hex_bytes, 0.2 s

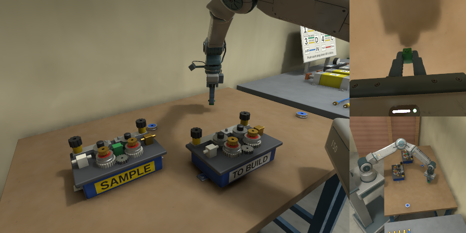R 149 308 824, 0 100 0, 17 0 99, 18. Base. Camera 359, -2 42 91, 100 5 0

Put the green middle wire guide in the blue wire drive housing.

7A65DD76E7F480F6F7FFF800800800
